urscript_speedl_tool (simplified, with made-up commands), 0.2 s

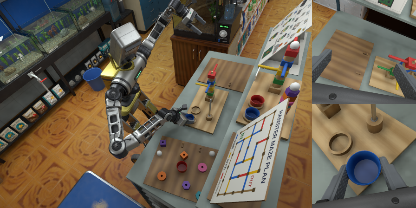R 53 937 671, 62 71 34, 48 0 -88, 54. L 185 602 1093, 72 64 -27, -35 0 -94, 110. Base. Camera 1010, -12 75 65, 99 16 0

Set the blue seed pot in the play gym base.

right: speedl(in_tool([0.044, -0.046, 0.061, 0.02, 0.00, -0.02]), a=5)
right: rq_move(135)
left: speedl(in_tool([0.000, 0.000, 0.000, 0.00, 0.00, 0.00]), a=5)
left: rq_move(0)
set_base([0.000, 0.000, 0.00])
